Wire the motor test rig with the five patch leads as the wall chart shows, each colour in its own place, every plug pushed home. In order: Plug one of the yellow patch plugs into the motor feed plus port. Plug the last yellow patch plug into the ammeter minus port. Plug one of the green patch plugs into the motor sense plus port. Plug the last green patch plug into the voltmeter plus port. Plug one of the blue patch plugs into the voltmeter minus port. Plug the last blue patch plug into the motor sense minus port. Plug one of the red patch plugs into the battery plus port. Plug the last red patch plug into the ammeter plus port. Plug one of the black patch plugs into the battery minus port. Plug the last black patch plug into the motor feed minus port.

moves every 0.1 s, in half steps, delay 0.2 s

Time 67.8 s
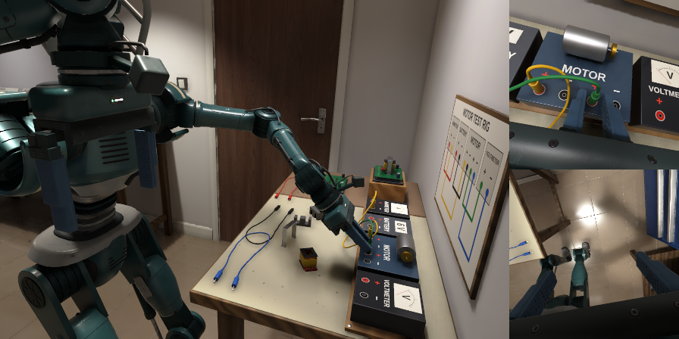C519 R461539331499600500465500406110e394509308 L572606418566570475465500406022e510546499

L460438578518512514500e483446574
Re500502500 L476454599529520520500e477446575
L490472612540526526500
L500484612543530529500
L505492607545532531500
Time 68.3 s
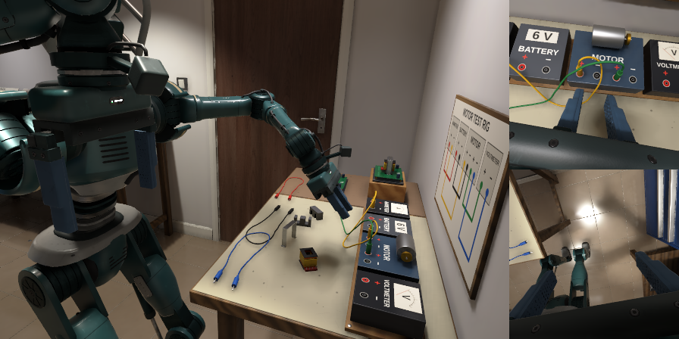C519 R461539331499600500465500406110e394509307 L562591437556581480454511412030e506534516

L511500600547532532500
L514504594547532532500
L515506589547532532500
L516506587547532532500e510486471
L516510587547530530500e513488464
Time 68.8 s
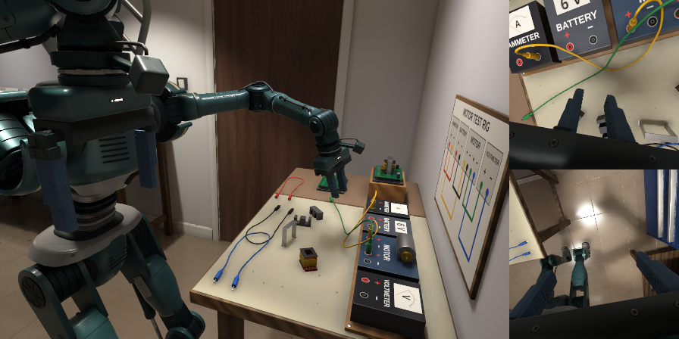C519 R461539331499600500465500406110e394509308 L564590465528596506425525439030e503528521

L518512585545530529500
L520516587545532529500
L521522590547532530500
L522528596547532530500
L523536598544530527500
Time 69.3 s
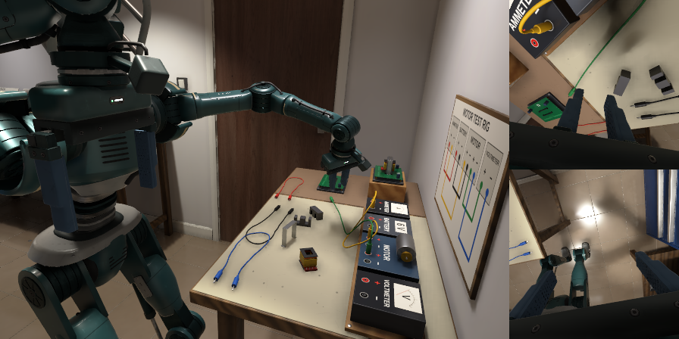C519 R461538331499600500465500406110e394509308 L569594489507591542405519475030e507528512

L523544590537524521500
L521548578527520518500e507538473
L514548554518514512500
L508542530511508504500
L504526513
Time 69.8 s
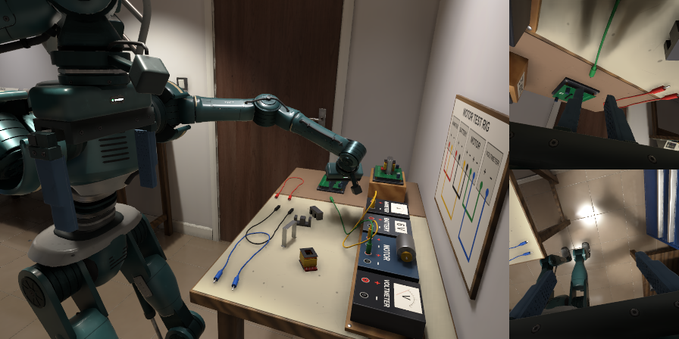C519 R461538331499600500465500406110e394509308 L575605512501573568400501500030e510537503

hold
hold
hold
hold
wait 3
L501512516
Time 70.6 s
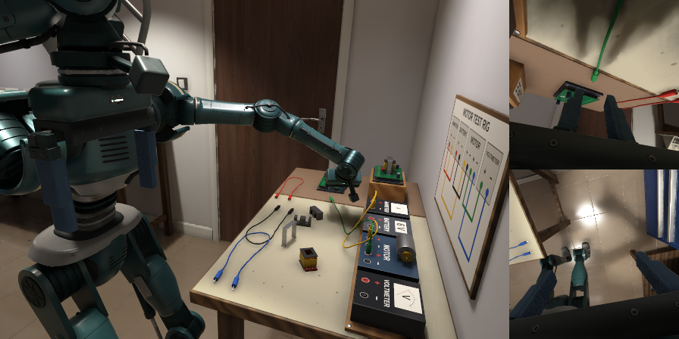C519 R461539331499600500465500406110e394509307 L575609515502571571400500503030e510541502

L502524533e495522515
L502536543
L504542544500502500500
L502542533
L500538518
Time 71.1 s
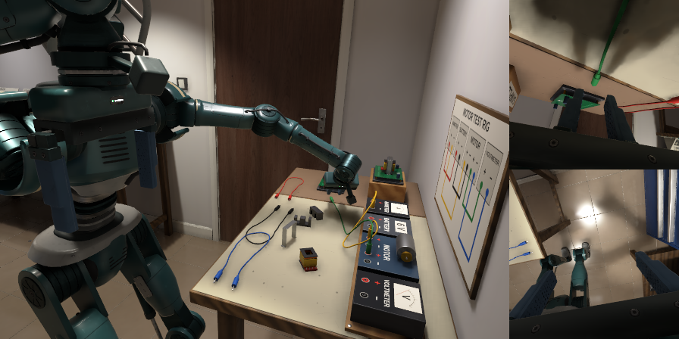C519 R461539331499600500465500406110e394509308 L576615522502571571400500503030e509545504

L500530508
L501520504
L500510500
hold
L500504498
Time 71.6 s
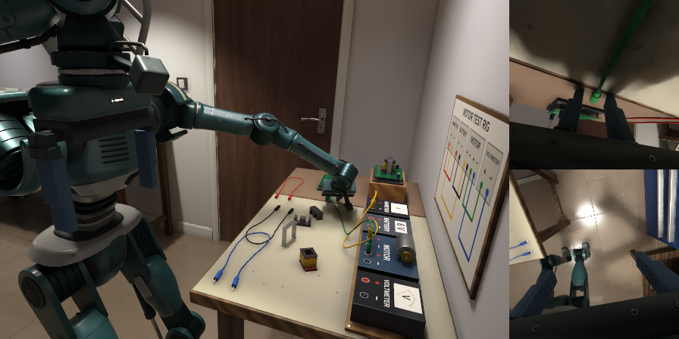C519 R461538331499600500465500406110e394509308 L576623526503570571400500503030e508552502

hold
hold
L500504498500500502470
hold
hold
hold
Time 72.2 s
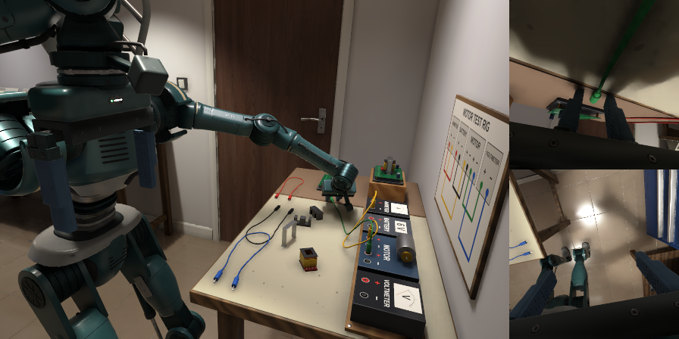C519 R461539331499600500465500406110e394509308 L576623526503570571400500503025e508552501

hold
L496504501
L496500499
L495478493
L494452480498498500500
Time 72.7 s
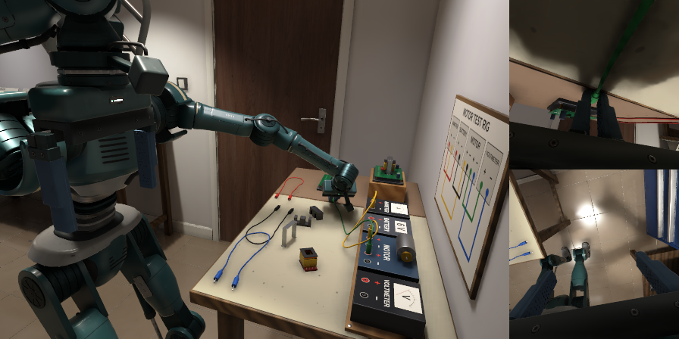C519 R461539331499600500465500406110e394509308 L576623525503570571400500504010e508552501

L492436456493496495500
L487432432487492491500
L483436411482486488500e502446509
L481442398476482485500
L481450390469478482500
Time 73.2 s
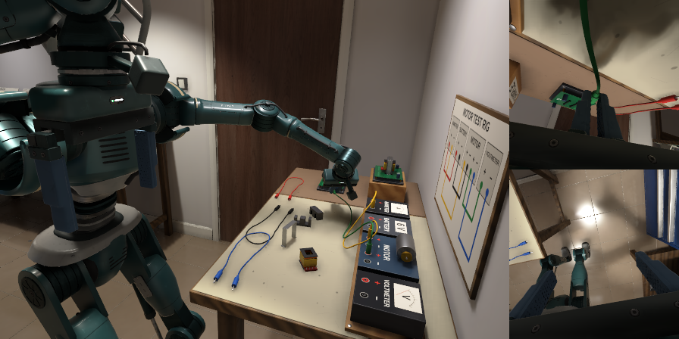C519 R461538331499600500465500406110e394509308 L574609514503575566400505499010e508542507

L479456388463474479500
L478460384460472476500e496470509
L478462382458470473500
L481468380457470471500
L482472382455468471500
